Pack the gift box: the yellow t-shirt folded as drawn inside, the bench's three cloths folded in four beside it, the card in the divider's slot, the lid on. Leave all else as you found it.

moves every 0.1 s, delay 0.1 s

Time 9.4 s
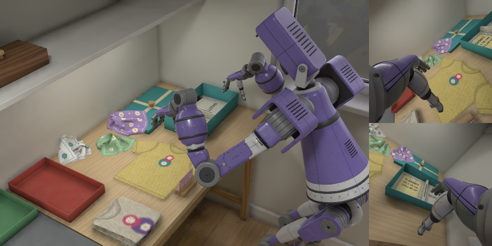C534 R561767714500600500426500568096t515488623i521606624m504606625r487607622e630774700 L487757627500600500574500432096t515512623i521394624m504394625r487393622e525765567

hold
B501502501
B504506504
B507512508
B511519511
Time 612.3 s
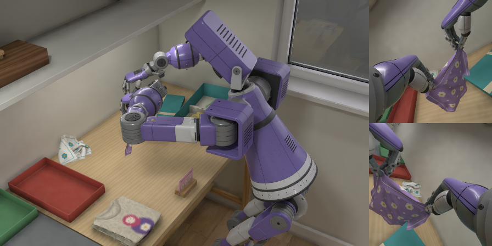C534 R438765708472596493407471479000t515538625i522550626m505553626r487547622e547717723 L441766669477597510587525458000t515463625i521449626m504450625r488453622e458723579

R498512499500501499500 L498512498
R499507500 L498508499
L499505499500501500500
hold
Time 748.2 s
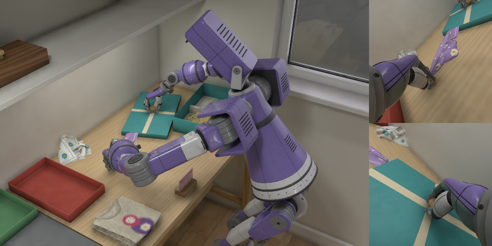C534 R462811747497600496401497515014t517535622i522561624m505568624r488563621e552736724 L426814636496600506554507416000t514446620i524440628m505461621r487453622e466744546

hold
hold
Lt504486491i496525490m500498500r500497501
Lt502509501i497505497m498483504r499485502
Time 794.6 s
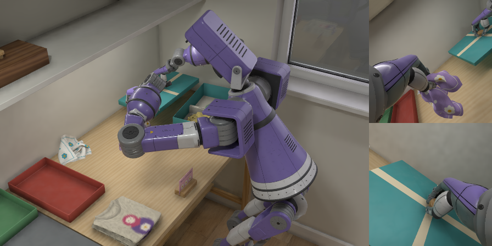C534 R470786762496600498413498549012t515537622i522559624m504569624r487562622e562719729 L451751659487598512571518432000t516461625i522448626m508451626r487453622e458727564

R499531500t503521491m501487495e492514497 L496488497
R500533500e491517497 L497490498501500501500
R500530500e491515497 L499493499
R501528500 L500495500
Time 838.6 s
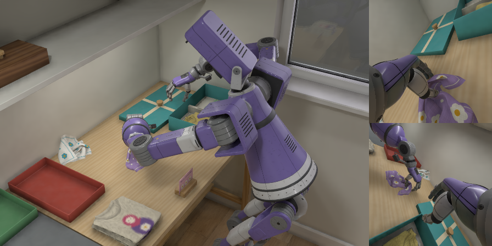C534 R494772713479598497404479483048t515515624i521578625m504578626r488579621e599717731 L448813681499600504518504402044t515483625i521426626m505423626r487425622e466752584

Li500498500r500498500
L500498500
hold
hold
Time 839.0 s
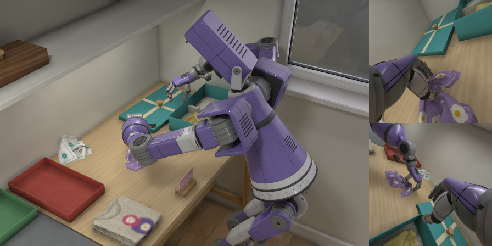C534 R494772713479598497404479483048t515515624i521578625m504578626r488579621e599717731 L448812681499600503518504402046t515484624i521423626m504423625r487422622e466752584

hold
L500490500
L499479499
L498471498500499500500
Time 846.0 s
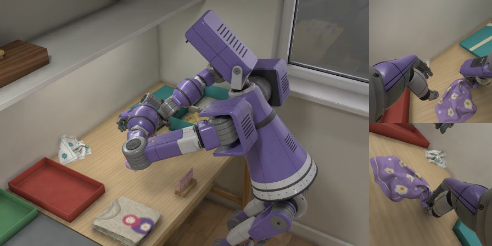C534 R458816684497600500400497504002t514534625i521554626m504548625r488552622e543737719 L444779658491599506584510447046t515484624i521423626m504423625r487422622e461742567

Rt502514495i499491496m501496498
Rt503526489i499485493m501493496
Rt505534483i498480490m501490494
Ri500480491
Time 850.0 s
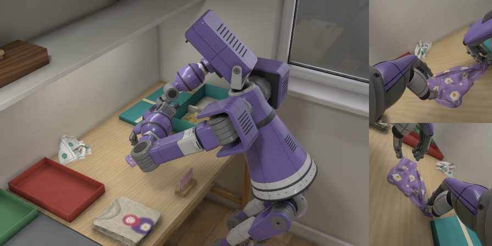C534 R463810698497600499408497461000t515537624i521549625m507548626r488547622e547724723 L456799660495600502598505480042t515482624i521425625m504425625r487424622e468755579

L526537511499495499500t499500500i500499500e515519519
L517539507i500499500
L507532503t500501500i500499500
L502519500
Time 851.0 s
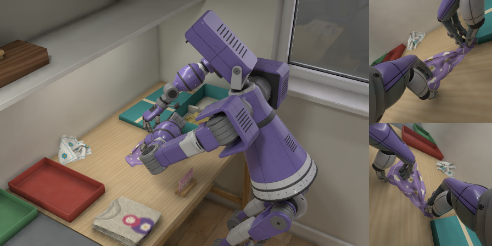C534 R463810698497600499408497461000t515537624i521549625m507548626r488547622e547724724 L466816664497600501599503486041t515481624i521425625m504425625r487424622e475764587

Lm500505500
L499501500t500496500i500505500m500505500r500506500
L498501500t500496500i500505500m500505500r500506500
Lt500496500i500505500m500505500r500506500
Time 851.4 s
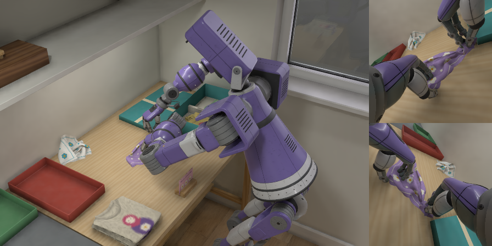C534 R463810698497600499408497461000t515537624i521549625m507548626r488547622e547724724 L466816664496600501599504486034t515478624i521430625m504429625r487430622e475764587

L498501500t500496500i500505500m500505500r500506500
Lt500496500i500505500m500505500r500506500
L498502500t500495500i500505500m500504500r500506500
L498502500t500495500i500506500m500504500r500506500
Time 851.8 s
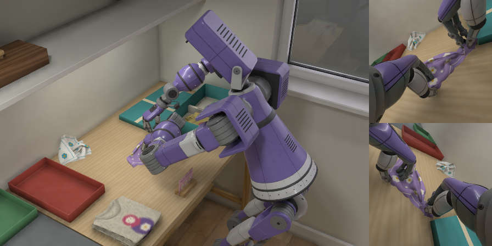C534 R463810698497600499408497461000t515537624i521549625m507548626r488547622e547724724 L466816664497600501599504486025t515475624i521436626m504435625r487437622e475764587

L498502500t500494500i500506500m500504500r500506500
L498502500t500494500i500506500m500504501r500506500
L498502500t500493500i500506500m500504501r500506500
L498502500t501493499i500506499m500505500r500506499
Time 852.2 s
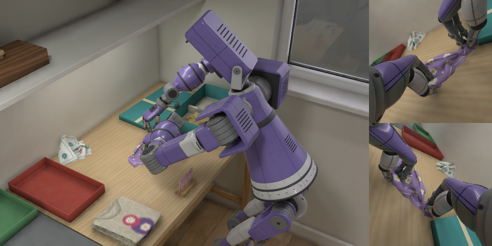C534 R463810698497600499408497461000t515537624i521549625m507548626r488547622e547724724 L465816664497600501599503486015t514471625i521443626m504440625r487445622e475764587

L498502500t500493499i500507499m500505500r500506499
Lt500494500i500506499m500505500
Li500505499m500504500
L499502499t500494500m500504501
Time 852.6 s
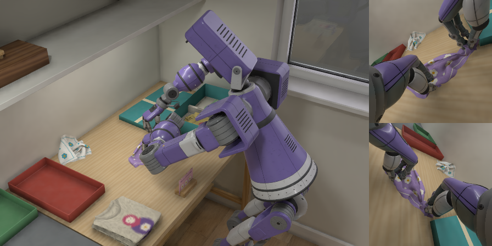C534 R463810698497600499408497461000t515537624i521549625m507548626r488547622e547724724 L464816665496600501599504486002t515465625i521449626m504446625r487452621e475764587

Lt500492499m500505500
L498502499t500496499m500505500
Lt501485496i499506498m500503499
Lt503473489i498513494m501506496
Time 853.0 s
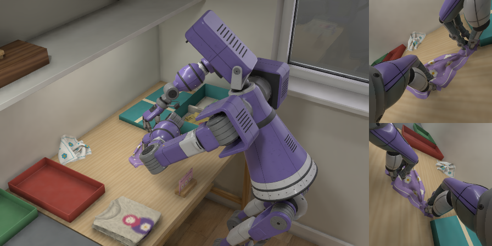C534 R463810698497600499408497461000t515537624i521549625m507548626r488547622e547724724 L464816665496600501599504486000t515464626i521450626m504450626r487453621e474764587

Lt504462482i497520490m501509494
Lt505462482i498521490
Lt505463482
hold
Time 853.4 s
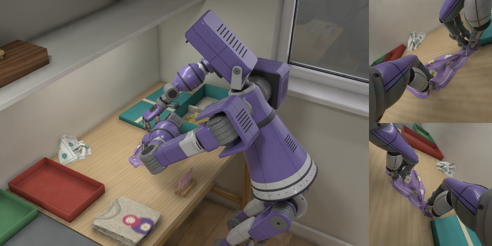C534 R463810698497600499408497461000t515537624i521549625m507548626r488547622e547724724 L464816665496600501599504486000t515462625i522449626m504450625r487453621e474764587

L500502500
R500497500 L500497497
R500489500 L499483490500501500500
R500481500 L498470482500504500500e486486481
R499477498 L497466475500509500500e482480470
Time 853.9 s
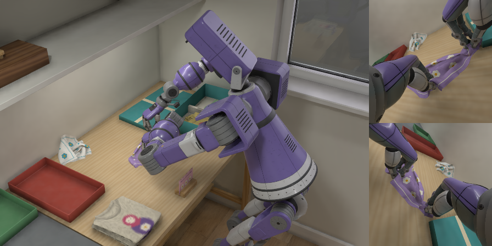C534 R462807698497600499408497461000t515537624i521549625m507548626r488547622e548723724 L464812662496600501599504485000t515462626i522449626m504450625r487453621e473763585

R499480497 L496471474500512500500
R498488497 L496482480500511500500
R499496498 L498493489499507499500
L499498495
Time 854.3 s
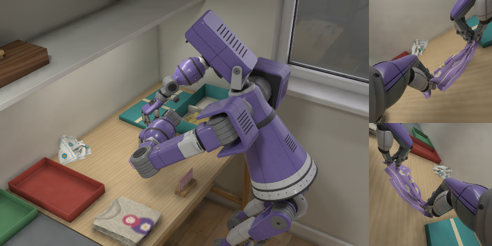C534 R462800697497600499408497461000t515537624i521549625m507548626r488547622e549718724 L463802653496600502595504470000t515462626i522449626m504450625r487453621e468756573

hold
L499501499500500500500
L499501499
hold
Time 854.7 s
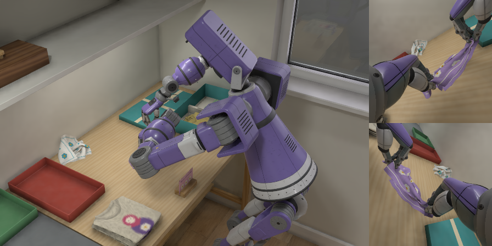C534 R462800697497600499408497461000t515537624i521549625m507548626r488547622e549718724 L462801653497600502595503469000t515462626i522449626m504450625r487453621e467756571

hold
R501496495 L501496493
R502491488500501501500 L503490487499500500500
R503485481500503501500e501487500 L505483482
R505481479500504501500e502485500 L507478480499501501500
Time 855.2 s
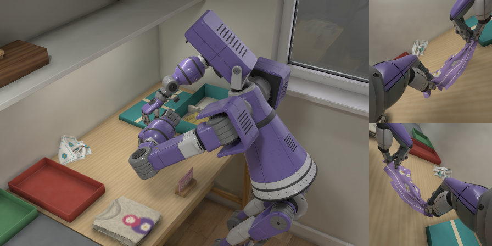C534 R462798694497600499408496462000t515537624i521549625m507548626r488547622e548716724 L463799650497600501595503469000t515462626i522449626m504450625r487453621e467755569

R507475479501505501500e505483501 L510472481
R509471481501505501500 L513469482499501501500
R511469484 L515467486
R513467489500502500500 L516464490499499501500e491482508
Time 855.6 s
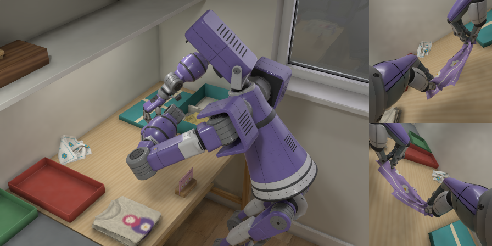C534 R464790687495600499406495467000t515537624i521549625m507548626r488547622e550710725 L466790643496600501595505468000t515462626i522449626m504450625r487453621e465751564

R516462495500500500500 L519461495e487468518
R518458500500498501500 L521457500499498501500e484450527
R520453504500497501500 L525454505499497501500e484431534
R522456505500497500500 L527456507499497500500e492425536
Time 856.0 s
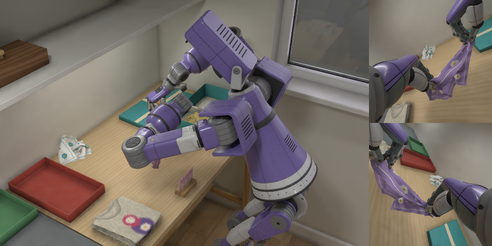C534 R471773683494600500405494469000t515537624i521549625m507548626r488547622e559702727 L475772640494600501595506469000t515462626i522449626m504450625r487453621e460738570

R523461505500497500500 L527461506499497500500e500432533
R522467504500496500500 L527467504499497500500e506444530
R519477503499496500500 L523477503499497499500e508460524
R515484502 L518484502499498499500e507473517
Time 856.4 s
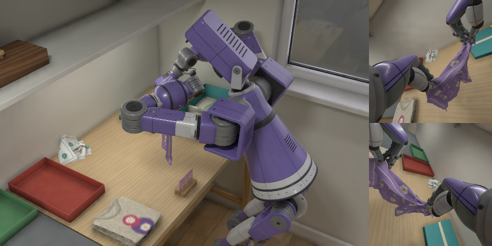C534 R479758685493600500406493466000t515537624i521549625m507548626r488547622e571697728 L484758642493600500596507473000t515462626i522449626m504450625r487453621e459711583

R508492501 L510492501e505484509
Le502493503
hold
hold
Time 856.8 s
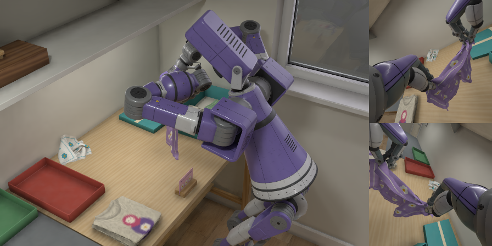C534 R484752685493600499407493463000t515537624i521549625m507548626r488547622e576697729 L491752643493600499597507475000t515462626i522449626m504450625r487453621e461703588

hold
R500500501
hold
hold
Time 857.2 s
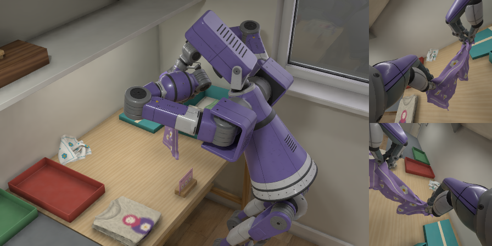C534 R484752685493600499407493463000t515537624i521549625m507548626r488547622e576697729 L490752643493600499597506475000t515462626i522449626m504450625r487453621e461703588

hold
hold
hold
hold
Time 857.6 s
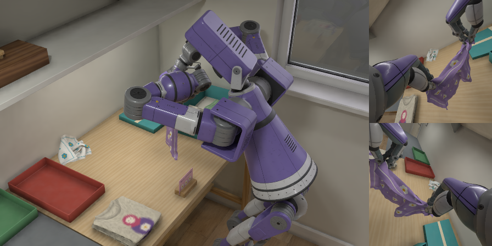C534 R484752686493600499407493463000t515537624i521549625m507548626r488547622e576697729 L490752643493600499597506475000t515462626i522449626m504450625r487453621e461703588

hold
hold
hold
hold
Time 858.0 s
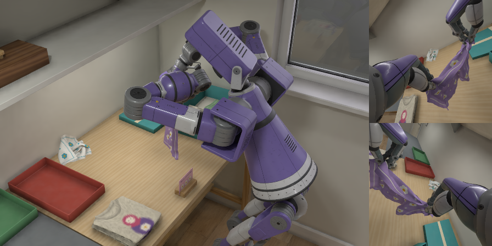C534 R484752686493600499407493463000t515537624i521549625m507548626r488547622e576697729 L490752643493600499597506475000t515462626i522449626m504450625r487453621e461703588

hold
hold
hold
hold
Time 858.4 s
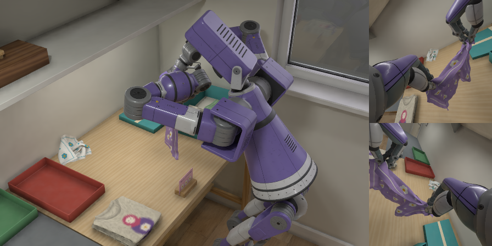C534 R484752686493600499407493463000t515537624i521549625m507548626r488547622e576697729 L490752643493600499597506475000t515462626i522449626m504450625r487453621e461703588

hold
hold
hold
hold
R499511500e500500501 L499511500e500499501
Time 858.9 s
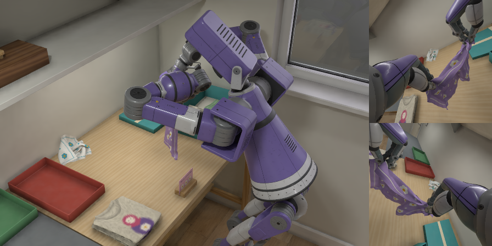C534 R484752686493600499407493463000t515537624i521549625m507548626r488547622e576697729 L490752643493600499597506475000t515462626i522449626m504450625r487453621e461703588

R498524500e495506501 L498524500500499501500e500502501
R495536500500500501500e490512502 L495535498e497517501
R490541500e485515502 L491540497500500501500e495525496
R481543499500500502500e475515500 L481543496500500502500e493526487
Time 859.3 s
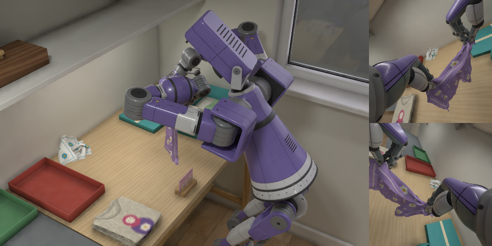C534 R483761685492600499407492463000t515537624i521549625m507548626r488547622e574699729 L489760642492600499597507476000t515462626i522449626m504450625r487453621e461706589

R472541497 L471542495e494522479
R465538496500500502500 L465538494500500502500e493518472
R460535495500500503500 L461536494500500502500e495515471
R458531495500500503500 L459532494500500502500e497512472
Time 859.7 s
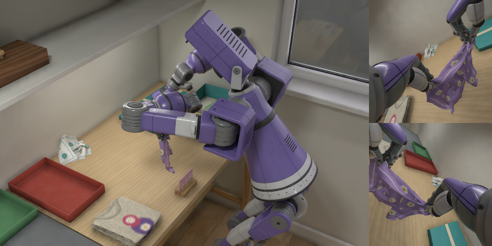C534 R473778684491600498408491463000t515537624i521549625m507548626r488547622e560706728 L479778641490599498597509476000t515462626i522449626m504450625r487453621e458715581

R458530495500500503500 L457530494500500503500e497511472
R456530495500500503500 L455530493500500503500e499511475
R455528495500500504500 L455529493500501503500e500510479
R454527495 L454528493500501503500e500508480
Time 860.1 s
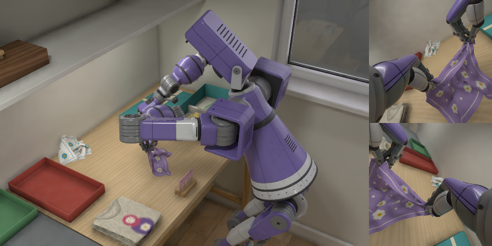C534 R455791682488599498408488462000t515537624i521549625m507548626r488547622e544713722 L462790638487599498596512476000t515462626i522449626m504450625r487453621e458720571

R453527495500500503500 L453527492500500503500e501510485
R452522495500500504500 L453522493e501507488
R451520495500501504500 L452521493500500503500e501507490
R453517496500501503500 L454518493500500503500e501506493
